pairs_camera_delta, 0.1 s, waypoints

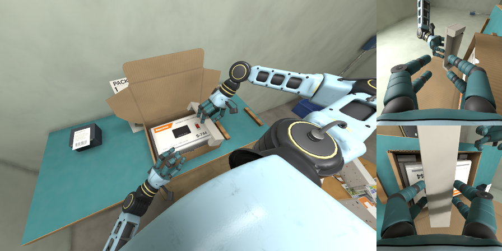R 82 -33 559, -45 68 58, -80 -1 -60, 48, tips 19 -32 131, 19 33 131, -19 33 131, -19 -31 131. L -41 114 479, 65 -74 16, 31 44 84, 30, tips 19 23 131, 19 -23 131, -19 -23 131, -19 24 131. Base. Head -38 54. Camera 641, 0 -59 -81

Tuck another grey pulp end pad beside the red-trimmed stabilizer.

R: position x=+13 y=-4 z=+18 rotation rx=+8.0 ry=+14.1 rz=-10.2 grip=-15 thumb thumb_x=+0 thumb_y=+12 thumb_z=-2 index index_x=+0 index_y=-20 index_z=-4 middle middle_x=+0 middle_y=-20 middle_z=-5 ring ring_x=+0 ring_y=+21 ring_z=-5 | L: position x=+0 y=+0 z=+0 rotation rx=-0.1 ry=-0.3 rz=-0.1 grip=+1 thumb thumb_x=+0 thumb_y=+0 thumb_z=+0 index index_x=+0 index_y=+0 index_z=+0 middle middle_x=+0 middle_y=+0 middle_z=+0 ring ring_x=+0 ring_y=+1 ring_z=+0 | base forward=+1 left=+0 turn_left=+0.0 | head pan=+0.5 tilt=+0.0
